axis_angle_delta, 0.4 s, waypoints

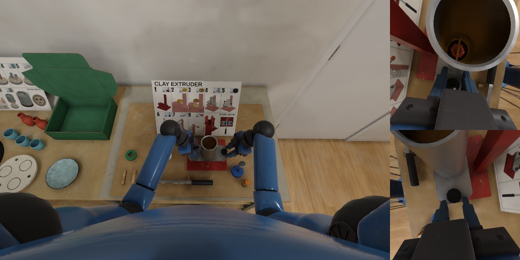R 429 -155 125, 0 42 -91, 100 0 0, 32. L 429 1 126, 0 -42 -91, -100 0 0, 32. Base. Camera 95 0 940, 48 0 -88, 1 -100 0

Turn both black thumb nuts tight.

right position: 0.4 0.5 0.0; rotation: -0.98 0.19 0.00 0.1
left position: 0.3 0.4 -0.1; rotation: -0.68 0.70 -0.22 0.1
base: 0.0 0.0 0.0
